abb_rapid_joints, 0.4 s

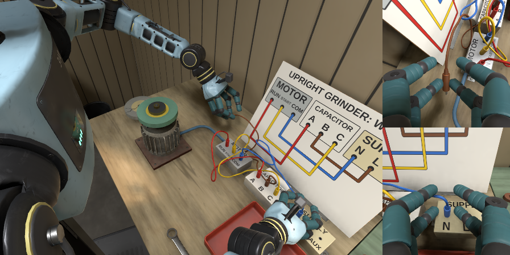R joints 1 38 -30 106 -2 -25 129, 552 -179 891, 87 28 -41, 30 -95 -1, 21, tips 19 -19 131, 19 18 130, -19 19 131, -19 -19 131. L joints 65 63 -90 103 86 -29 67, 525 173 917, 41 -54 -73, -83 -56 -5, 26, tips 19 21 131, 19 -21 131, -19 -12 131, -19 11 131. Torso joints 763. Base. Camera 216 -342 1453, 22 66 -72, 95 -33 -2
T_ROB_R: MoveAbsJ [0.6,37.9,-29.8,106.1,-2.1,-25.4,129.2], vmax, fine, tool0;
T_ROB_R: g_MoveTo 21.0;
T_ROB_R: Set_thumb [18.7,-19.4,131.3];
T_ROB_R: Set_index [18.6,17.7,130.4];
T_ROB_R: Set_middle [-18.6,19.4,131.1];
T_ROB_R: Set_ring [-18.6,-19.3,131.0];
T_ROB_L: MoveAbsJ [64.5,62.9,-89.8,103.4,85.9,-29.2,67.0], vmax, fine, tool0;
T_ROB_L: g_MoveTo 25.9;
T_ROB_L: Set_thumb [18.7,21.1,131.3];
T_ROB_L: Set_index [18.6,-20.9,131.2];
T_ROB_L: Set_middle [-18.6,-11.6,131.3];
T_ROB_L: Set_ring [-18.6,11.5,131.4];
Set_torso [763.1];
Set_base [0.0,0.0,0.0];

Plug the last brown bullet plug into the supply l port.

T_ROB_R: MoveAbsJ [-6.3,49.7,-26.1,123.2,11.2,-30.0,134.1], vmax, fine, tool0;
T_ROB_R: g_MoveTo 22.2;
T_ROB_R: Set_thumb [18.7,-19.4,130.9];
T_ROB_R: Set_index [18.6,18.9,130.7];
T_ROB_R: Set_middle [-18.6,18.8,131.3];
T_ROB_R: Set_ring [-18.6,-18.7,131.3];
T_ROB_L: MoveAbsJ [68.6,64.1,-89.0,108.7,79.8,-36.8,79.1], vmax, fine, tool0;
T_ROB_L: g_MoveTo 25.5;
T_ROB_L: Set_thumb [18.7,21.4,131.2];
T_ROB_L: Set_index [18.6,-20.6,131.3];
T_ROB_L: Set_middle [-18.6,-0.2,126.9];
T_ROB_L: Set_ring [-18.6,0.1,127.0];
Set_base [-0.1,-0.2,0.0];
